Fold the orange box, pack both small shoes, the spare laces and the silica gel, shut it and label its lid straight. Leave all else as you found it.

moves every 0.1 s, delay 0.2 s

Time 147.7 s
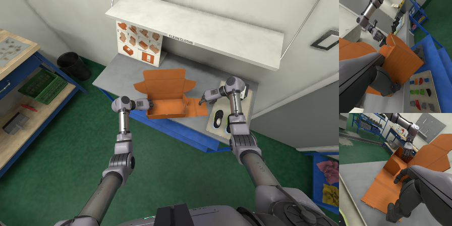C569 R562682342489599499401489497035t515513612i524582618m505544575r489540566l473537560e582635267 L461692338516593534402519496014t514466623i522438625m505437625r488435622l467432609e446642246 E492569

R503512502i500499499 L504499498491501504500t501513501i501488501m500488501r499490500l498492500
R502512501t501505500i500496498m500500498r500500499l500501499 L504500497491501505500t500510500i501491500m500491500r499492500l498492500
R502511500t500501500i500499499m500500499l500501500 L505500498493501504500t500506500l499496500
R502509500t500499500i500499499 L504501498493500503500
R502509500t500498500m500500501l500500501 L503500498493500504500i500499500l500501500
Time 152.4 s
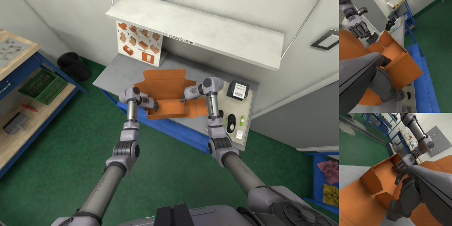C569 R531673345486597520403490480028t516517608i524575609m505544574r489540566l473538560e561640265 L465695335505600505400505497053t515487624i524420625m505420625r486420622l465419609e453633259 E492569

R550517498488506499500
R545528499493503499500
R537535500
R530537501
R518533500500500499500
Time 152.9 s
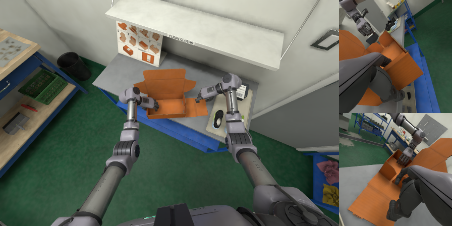C569 R557678344489599500401489493028t516517608i524575609m505544574r489540566l473538560e579634269 L465695335505600505400505497053t515487624i523420625m505420625r486420622l465419609e453633259 E492569

R506525500
R501515499 Li500497500
hold
Li500497501
hold
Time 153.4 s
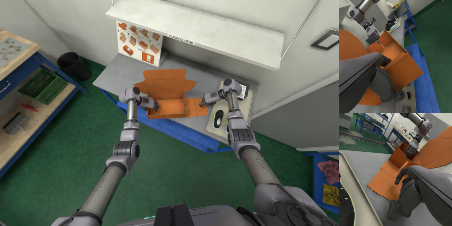C569 R565694344489599499401489493028t516517608i524575609m505544574r489540566l473538560e580631273 L465695335505600505400505497053t515487624i524420625m505420625r486420622l465419609e453633259 E492569

R501501500
R501507500
R500512500
R499512500 Li500497501
R499509500
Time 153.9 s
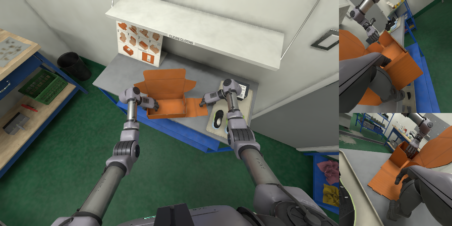C569 R566695344490599499401490493028t516517608i524575609m505544574r489540566l473538560e579631273 L465695335505600505400505497053t515487624i523420625m505420625r486420622l465419609e453633259 E492569

R497505499
R494502499
R491502498
R491501498
R494501498
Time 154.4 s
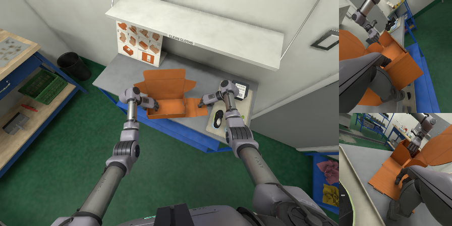C569 R564699344490599499401490493028t516517608i524575609m505544574r489540566l473538560e577631274 L465695335505600505400505497053t515487624i523420625m505420625r486420622l465419609e453633259 E492569

R494501498 Lt500499500
R495497498
R495492498t499503499 Li500495501
R495487499t500504498
R494485499500500502500t500505498
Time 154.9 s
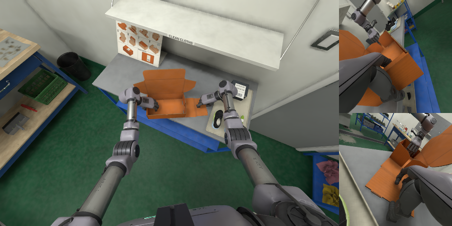C569 R562698344491600499401491494030t515514610i524575609m505544574r489540566l473538560e576632273 L465695335505600505400505497052t515487624i523421625m505420625r486420622l465419609e453633259 E492569

R491481499500500505500t500506497 Lt501499500i501494501
R488478498499500509500t500507497
R484477498499500513500
R481478498499500515500t500506498
R485488497499499510500t500505499 Li501493501
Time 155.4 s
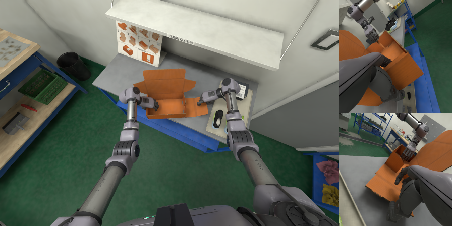C569 R560688344485599499401485494030t515515609i524575609m505544574r489540566l473538560e579633271 L465695335505600505400505497051t515486624i523421625m505420625r486420622l465419609e453633259 E492569

hold
R496502498499500502500t500503500
Lt499500500
R498503499500500502500t500502501 Li501493500
R508502499503501506500
